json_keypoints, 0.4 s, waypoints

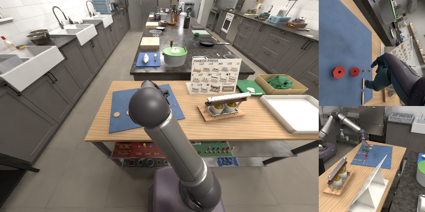R 584 116 943, -13 -37 -92, 94 -33 0, 29, tips 15 16 125, 15 77 125, 6 43 74, -10 40 66, -21 39 60. Base. Head 0 48. Camera 21 155 1511, 67 0 -74, 0 -100 0
{"arm": {"points": [599.6, 161.2, 1053.6, 561.5, 124.5, 943.2, 607.5, 108.4, 943.4], "thumb": [15.1, 16.3, 124.6], "index": [15.2, 76.7, 125.4], "middle": [6.3, 43.4, 73.8], "ring": [-10.0, 39.9, 65.9], "little": [-21.1, 38.8, 59.6]}, "base": [0.0, 0.0, 0.000], "head": [-0.002, 0.836]}

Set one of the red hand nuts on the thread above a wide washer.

{"arm": {"points": [600.4, 178.8, 1032.2, 561.3, 141.5, 922.3, 607.3, 125.2, 922.2], "thumb": [15.1, 16.2, 124.6], "index": [14.5, 77.1, 125.4], "middle": [6.3, 43.4, 73.9], "ring": [-10.1, 40.8, 64.9], "little": [-20.8, 38.7, 59.6]}, "base": [0.0, -0.1, 0.000]}
